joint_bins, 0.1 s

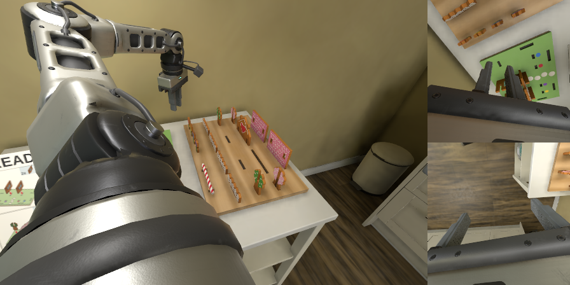R joints 115 5 -89 81 114 -97 77, 401 46 348, 0 0 -100, 0 100 0, 110. L joints 42 109 -61 74 -76 77 -80, 226 694 193, -2 7 -100, -74 -67 -3, 24. Torso joints 406. Base. Head 64 39. Camera 77 77 520, 34 70 -63, 90 -44 0

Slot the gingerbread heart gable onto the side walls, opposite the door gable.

128 128 128 128 128 128 128 255 125 114 145 122 115 137 120 56 128 128 128 128 128 128
